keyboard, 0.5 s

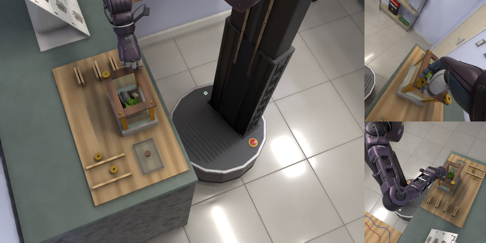R -121 1026 668, 0 100 0, 26 0 -97, 8, tips 4 24 104, 20 52 106, 6 37 60, -8 35 54, -18 33 49. Base. Camera 2066, 2 91 42, 100 -2 0

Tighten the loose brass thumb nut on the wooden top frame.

> z4 thumb 1 -13 2 index -4 14 3
